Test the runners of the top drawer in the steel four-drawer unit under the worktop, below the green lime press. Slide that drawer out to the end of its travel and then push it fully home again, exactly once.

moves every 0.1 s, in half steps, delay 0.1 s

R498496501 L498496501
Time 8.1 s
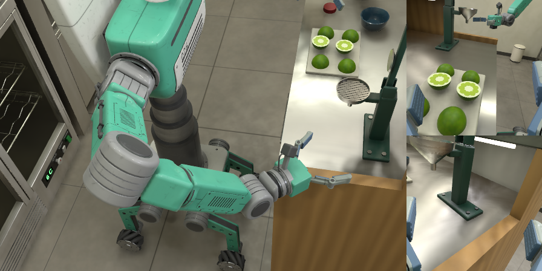C552 R553729410586507550550504413116e451664363 L568727547494507400406467504116e521676652

B498502497
B491507489
B482514479
R494494506 L494496506 B474522469
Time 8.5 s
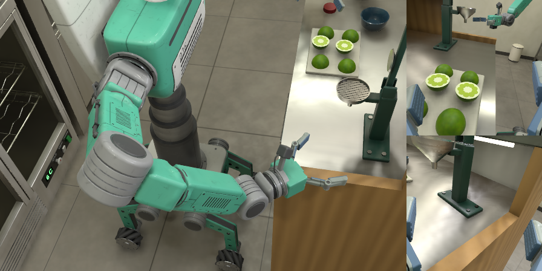C552 R547730409588507547547505412116e443664366 L566727546490508401406467507116e523676653

B467529460
B461534452
B456538446
B453541441
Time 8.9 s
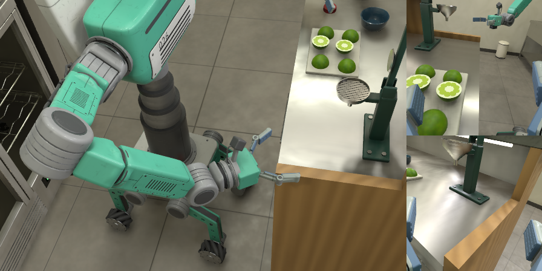C552 R520729416594507534534504406116e411664387 L558727548477507403408467520116e530677660

B451543438
B451542439
B451541440
B454540443
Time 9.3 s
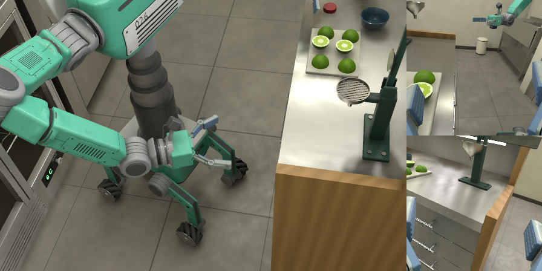C552 R485729428598507516516504401116e373664420 L547727551459507409413467537116e541676666

B458537448
B464531454
B471525463
B478519473
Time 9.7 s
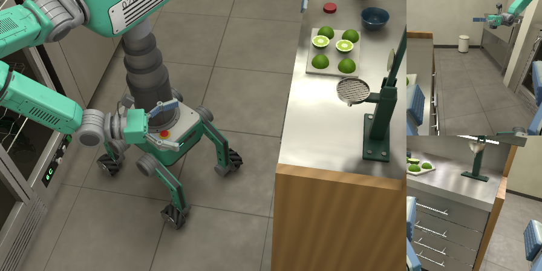C552 R461729442600507502502504400116e349664449 L540727556447507416419467548116e550676669

B486511483
B494504492
hold
hold
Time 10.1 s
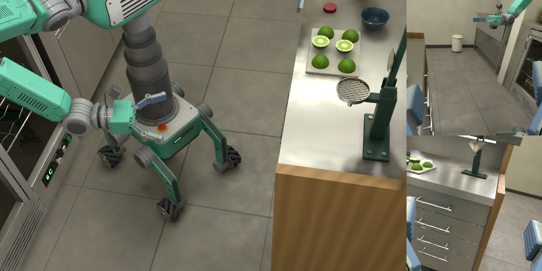C552 R456729445600507499498504400116e344664456 L539727556444507417421467551116e552676669

hold
hold
hold
hold
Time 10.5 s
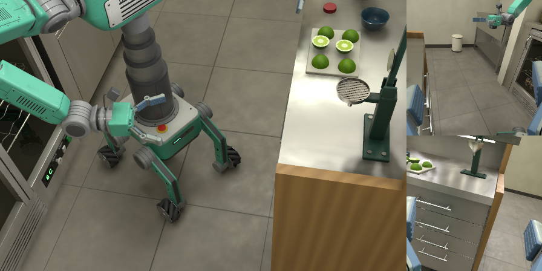C552 R456729445600507499499504400116e344664456 L538727556444507417421467551116e552676669

hold
hold
R516506509492494501460
R535518518485488502460
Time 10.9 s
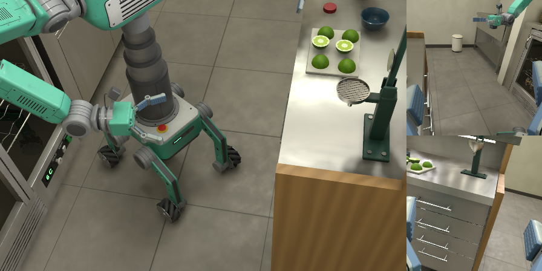C552 R457730446600507501500502400116e346664456 L538727556444507417421467551116e552676669

R551528524478482504460
R560534526470478503500
R564536530470476503460
R564538533470476503460
